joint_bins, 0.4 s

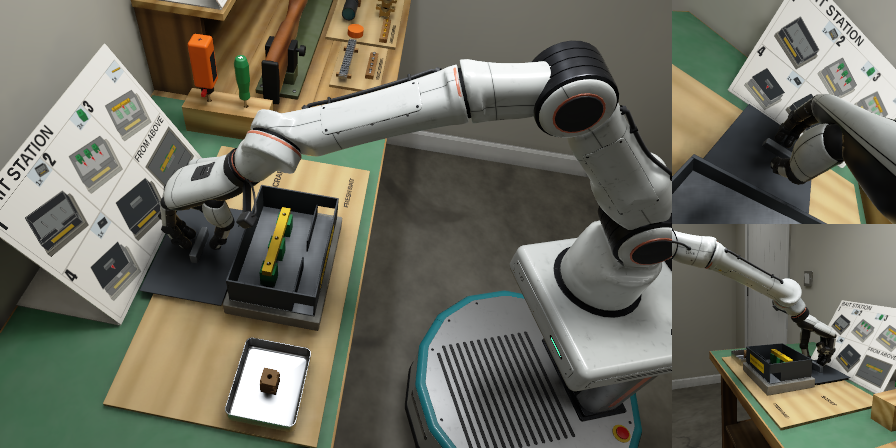R joints 13 35 78 -20 33 8, 817 -172 53, 4 -2 -100, 93 -36 4, 30, tips 21 41 177, 34 92 178, 9 92 178, -14 57 94, -30 56 84. Torso joints 418. Base. Camera 740 451 852, -17 -60 -78, -98 20 6

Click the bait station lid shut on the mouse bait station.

128 129 129 128 125 130 56 128 128 128 128 128 128 128 128 128 128 128 128 128 128 128 128 128 128 128
